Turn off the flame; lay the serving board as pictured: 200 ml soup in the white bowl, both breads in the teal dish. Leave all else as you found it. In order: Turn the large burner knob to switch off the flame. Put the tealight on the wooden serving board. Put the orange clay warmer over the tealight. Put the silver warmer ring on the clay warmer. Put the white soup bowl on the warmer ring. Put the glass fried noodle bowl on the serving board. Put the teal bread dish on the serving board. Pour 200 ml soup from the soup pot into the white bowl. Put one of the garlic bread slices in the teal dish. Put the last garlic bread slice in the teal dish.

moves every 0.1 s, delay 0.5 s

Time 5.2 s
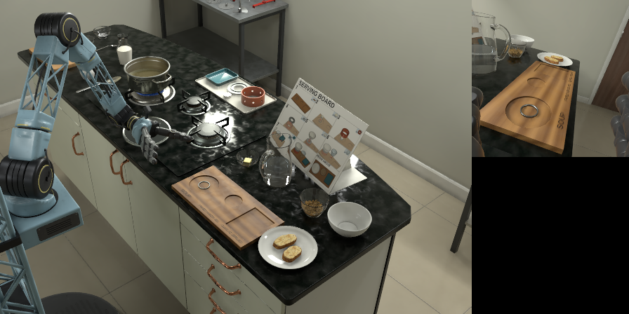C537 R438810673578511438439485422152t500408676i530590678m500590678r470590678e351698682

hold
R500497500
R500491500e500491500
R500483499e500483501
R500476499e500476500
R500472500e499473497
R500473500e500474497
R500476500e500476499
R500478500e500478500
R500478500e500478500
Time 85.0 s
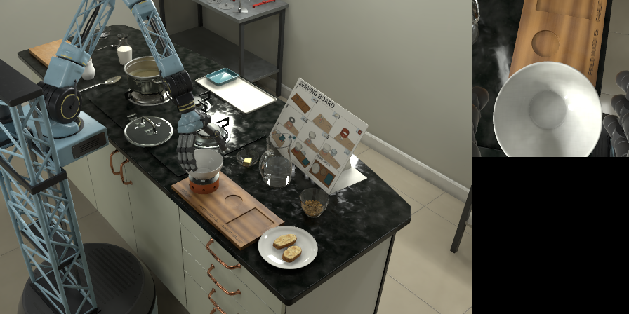C537 R473806653533589469431500428143t500416677i530581679m500582679r470579678e391670742

R539502461501492500500t500499499i500498500m500499500r500499500e538511465
R539502460501492500500t500502499r500501500
R541501462501492501500
R544501465501492501500m500501500
R547501472500491500500i500501500e531521470
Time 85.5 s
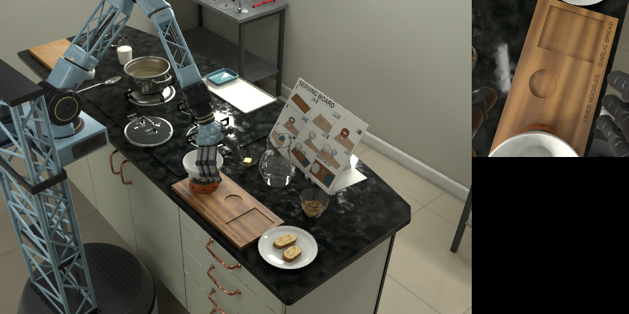C537 R492807635534590474440499420126t500423677i530573678m500573678r470571678e410673728

R550502479500491499500e529523474
R553502489500491499500e526524479
R555502499501491499500e523524483
R555501509501491499500
R554501515500491499500
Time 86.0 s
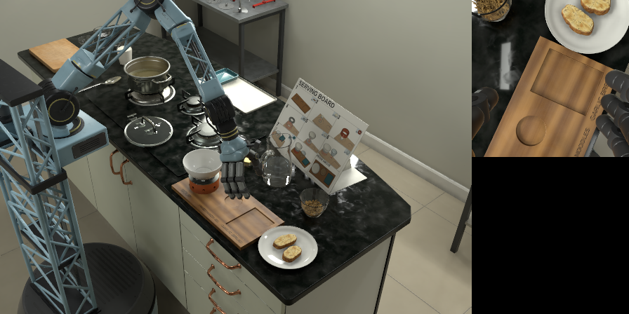C537 R513807616535592480452499412122t500426676i530571678m500572678r470571678e429682711

R553501519500492499500
R553502520501492498500e516525493
R547501518501493498500
R537501515500494498500
R524500510500496499500
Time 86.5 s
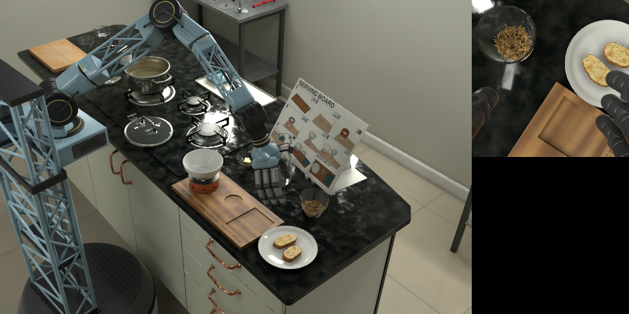C537 R543808614537592487468499405122t500426676i530571678m500572678r470571678e445697700

R511499505
hold
R500499501
hold
hold
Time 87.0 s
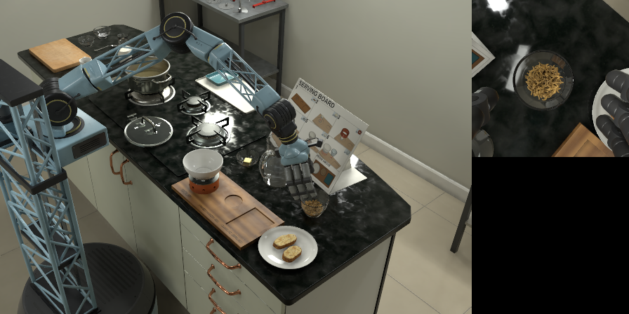C537 R564809622539592491478499402122t500426676i530571678m500572678r470571678e452708697

R502509500
R504518500501500501500
R505525500
R505525499500500502500
R503522500
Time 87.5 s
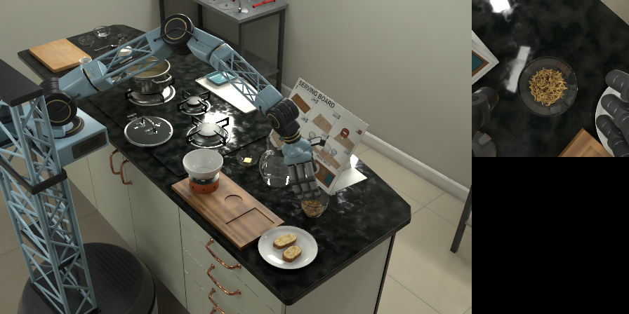C537 R564809622539592491479500402122t500426676i530571678m500572678r470571678e452708696

R504520500e506515498
R503519499e505513498
R503518499e505512497
R503517500e505511497
R503516499e504510497
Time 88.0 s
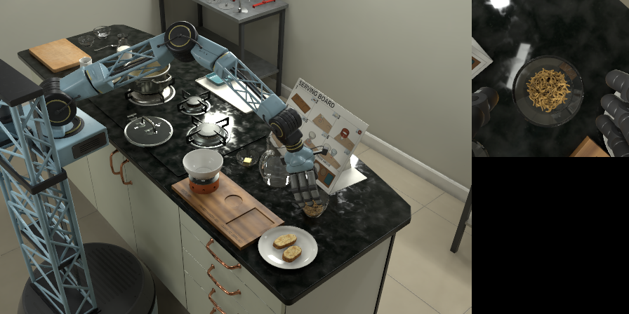C537 R567820622537593492479500402122t500426676i530571678m500572678r470571678e455715694

R502510499e503507498
Re501502499
hold
hold
Rt500502500i500499500m500499500r500498500
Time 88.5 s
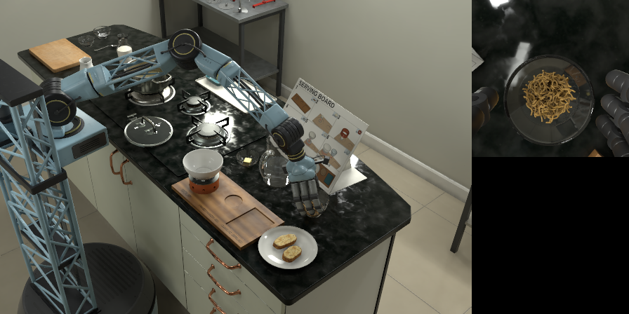C537 R568829622537593492479500402122t500426676i530571678m500572678r470571678e458722693

Rt500505500i500495500m500495500r500495500
Rt500509500i500492500m500492500r500492500
Rt500511500i500489500m500489500r500490500
Ri500489500m500489500r500489500
Rt500506500i500489500m500489500r500488500
Rt500494500i500489500m500489500r500488500
Rt500493500i500488500m500501500r500489500
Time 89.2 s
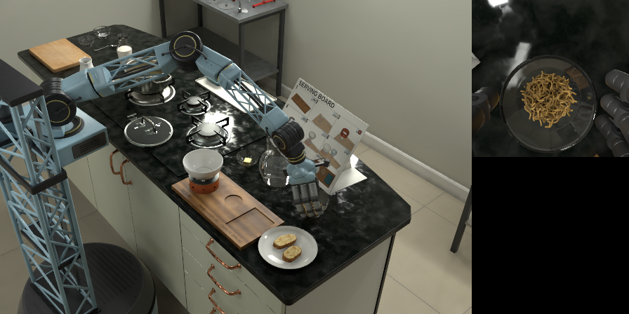C537 R569830622537593492479500402117t500429676i530569678m500569678r470568678e458722692

Rt500502500i500501500m500499500r500501500
Rt500511500i500501500m500497500r500501500
Rt500517500i500499500m500493500r500499500
Rt500513500
Rt500516499i500490499m500486499r500492499
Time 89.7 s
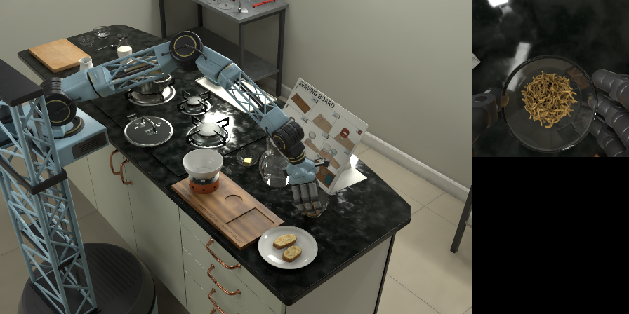C537 R569830622537593492479500402099t500434676i530552678m500556678r470551678e458722692

Rt500515500i500489499m500485499r500492499
Rm500484499
hold
hold
hold
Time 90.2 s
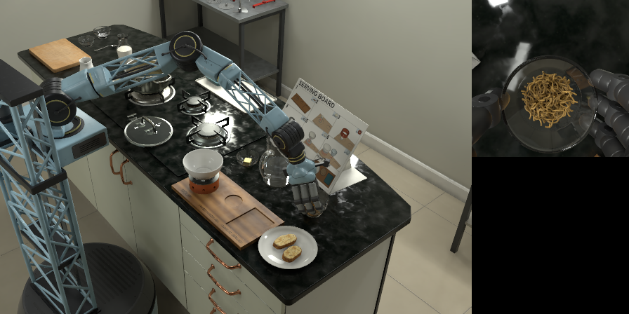C537 R569830622537593492479500402095t500438676i530552678m500557678r470550678e458722692

hold
R499498501
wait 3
R500491499
R497482498
R485476494
R470478489500501500500e488471505
R457482485500502500500e485467506
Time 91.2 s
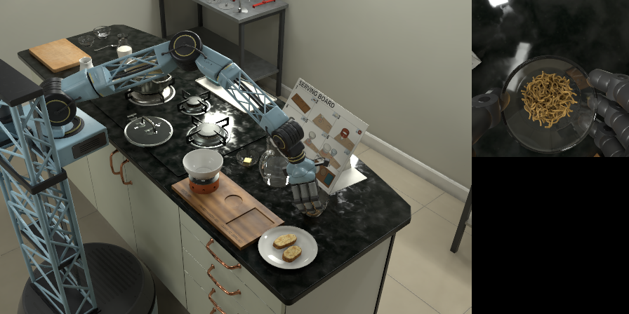C537 R569830622537592492479500402095t500438676i530551678m500556678r470549678e458722693

R451486483e483466505
R448489484500502501500e482465503
R447490486500502501500e482466502
R446492492500502501500e480467504
R445495499500502501500e479469507
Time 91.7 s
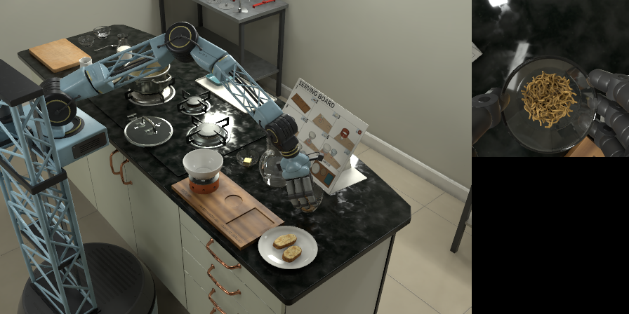C537 R561821619537592491478500402095t500438676i530551678m500556678r470549678e455714694

R446498509500503501500
R448501518
R452505526500502501500
R454507531500502501500e477479519
R457509534500502502500
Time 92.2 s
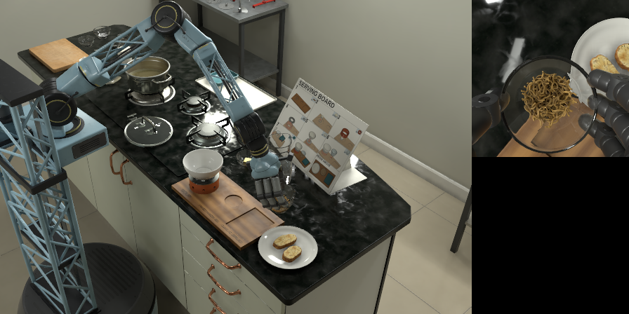C537 R534816612538592490475500403095t500438676i530551678m500556678r470549678e445696695

R458509533500502502500
R466507528500502501500
R474505520
R487503511
R495501504
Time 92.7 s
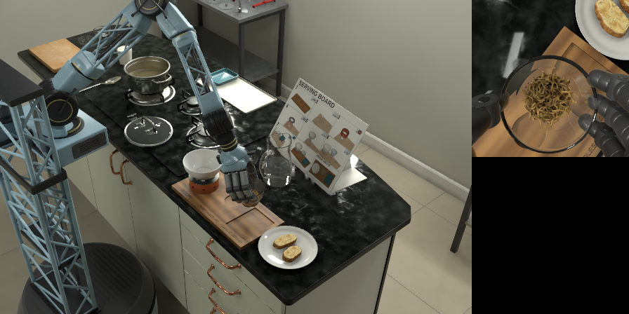C537 R509818623538592489471500404095t500438676i530551678m500556678r470549678e432681701

hold
hold
hold
hold
R501500500
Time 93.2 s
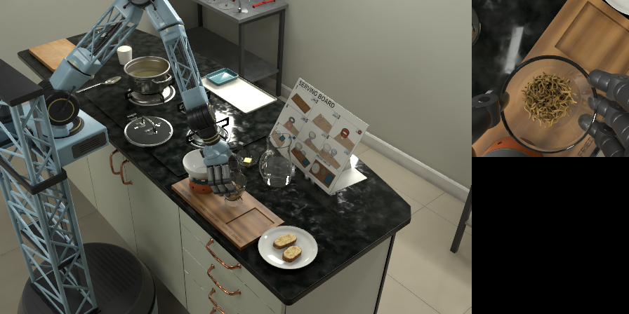C537 R496821634537592488469500405095t500438676i530551678m500556678r470549678e424673706

hold
hold
hold
R501507501e505507503
R502513502
R502516502
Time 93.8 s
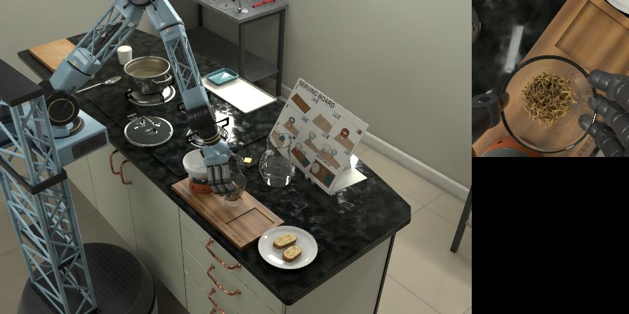C537 R496821634536592488469500405095t500438676i530551678m500556678r470549678e424674706

R501513501
R499507500
R500502500
hold
hold
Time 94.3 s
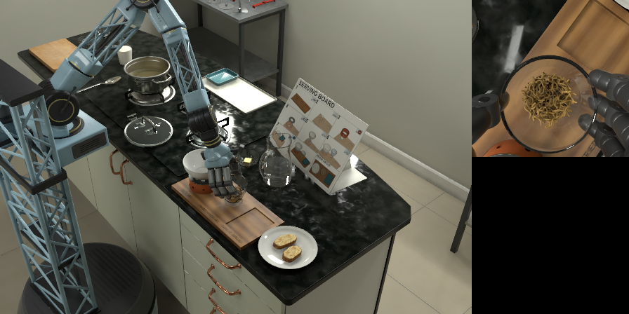C537 R497825635536592488469500405095t500438676i530551678m500556678r470549678e426676707

Rt500508500i500496500m500493500r500497500
Rt500499500i500499500m500499500r500499500
Ri500501500m500501500r500501500
Rr500501500
Rt500501500i500501500m500501500r500502500
Rt500499500i500502500m500501500r500502500
Rt500496500i500506500m500505500r500506500
